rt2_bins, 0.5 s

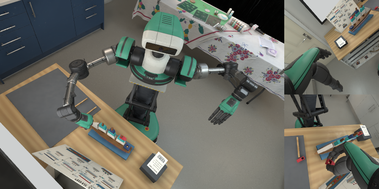R 516 -284 188, -2 -29 -96, -36 90 -26, 12, tips 15 31 125, 24 59 125, 6 58 126, -10 42 56, -22 42 51. L 297 412 364, 0 0 -100, -87 49 1, 96, tips 15 12 123, 21 -106 124, 4 -106 125, -13 -107 122, -28 -104 102. Base. Camera 894 -8 1146, -59 -1 -81, -25 95 17

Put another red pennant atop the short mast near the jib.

0 119 158 145 144 132 201 254 128 128 128 128 128 128 128 128 128 128 128 128 128 128 128 128 128 128 128 128 128 0 128 128 128 128 128 128 128 128 128 128 128 128 128 128 128 128 128 128
